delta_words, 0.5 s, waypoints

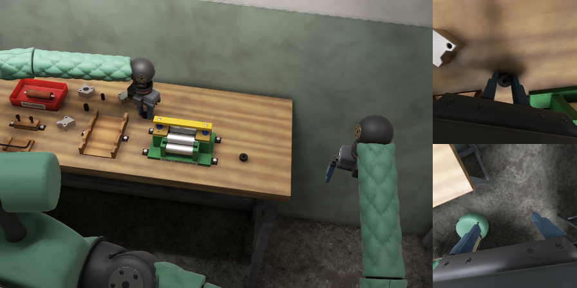R 429 993 731, 0 100 0, 97 0 -25, 110. L -193 1210 1175, 0 100 0, 88 0 -47, 29. Base. Camera 1228, 4 76 65, 100 -6 0

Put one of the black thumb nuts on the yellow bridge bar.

R right 0 tipaway 0 L right 24 up 77 near 46 ccw 28 close 10 B500500500
